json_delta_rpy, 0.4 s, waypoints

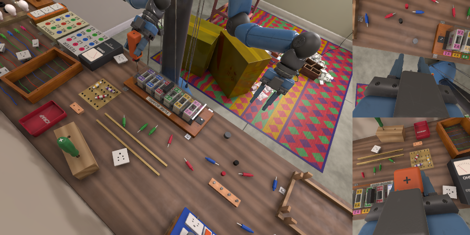R 406 -118 1037, 67 -38 -64, -50 -87 0, 46. L 553 407 1031, 37 -21 -90, -49 -87 0, 40. Base. Camera 1002 107 1529, -53 1 -85, -16 98 11

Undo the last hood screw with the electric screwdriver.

{"right": {"position": {"x": 1.6, "y": -1.7, "z": -7.5}, "rotation": {"roll": 0.2, "pitch": 0.3, "yaw": 0.1}, "grip": 0.39}, "left": {"position": {"x": 2.2, "y": -0.2, "z": -0.9}, "rotation": {"roll": 0.0, "pitch": 0.2, "yaw": 0.0}}, "base": {"forward": -0.1, "left": 0.1, "turn_left": 0.0}}
